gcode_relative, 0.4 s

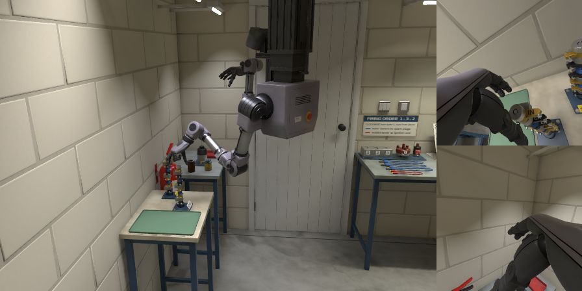R 579 -122 691, 45 50 -74, 89 -24 38, 96, tips 15 -12 123, 26 105 124, 5 106 125, -16 106 122, -40 102 103. L 488 338 275, 0 0 -100, -46 -89 0, 83, tips 15 1 126, 25 -96 126, 5 -97 125, -11 -40 66, -27 -38 59. Base. Camera -1016 1383 912, 71 -64 -28, -67 -74 -2

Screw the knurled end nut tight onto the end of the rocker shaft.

T2 G91 G1 X2.8 Y-1.7 Z-11.7 A0.0 B0.0 C0.0 S58.0
T2 M100 (thumb) 0.2 -5.6 0.7
T2 M100 (index) -1.1 14.0 -0.1
T2 M100 (middle) 0.0 14.3 -0.1
